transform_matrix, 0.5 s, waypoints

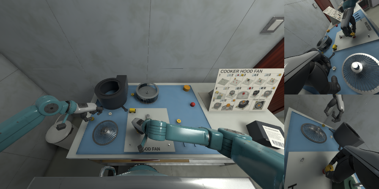R 339 22 847, 0 0 -100, 76 65 0, 8, tips 11 31 124, 15 63 125, 6 45 63. L 398 274 903, 0 0 -100, -63 78 0, 16, tips 17 -25 107, 17 -69 108, 6 -44 74. Base. Head 0 49. Camera 132 0 1405, 66 0 -75, 0 -100 0
right matrix: -0.647 0.762 -0.001 0.339 0.762 0.647 0.003 0.022 0.003 0.002 -1.000 0.847; gripper: 0.008; thumb: 0.011 0.031 0.124; index: 0.015 0.063 0.125; middle: 0.006 0.045 0.063
left matrix: -0.778 -0.629 -0.002 0.398 -0.629 0.778 -0.003 0.274 0.003 -0.001 -1.000 0.903; gripper: 0.016; thumb: 0.017 -0.025 0.107; index: 0.017 -0.069 0.108; middle: 0.006 -0.044 0.074
base: 0.000 0.000 0.000
head: 0.000 0.851

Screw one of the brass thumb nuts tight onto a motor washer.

right matrix: -0.612 0.790 -0.001 0.339 0.790 0.612 0.004 0.021 0.004 0.002 -1.000 0.847; gripper: 0.000; thumb: 0.026 0.062 0.110; index: 0.021 0.036 0.113
left thumb: 0.016 -0.025 0.107; middle: 0.006 -0.043 0.073
head: -0.003 0.852
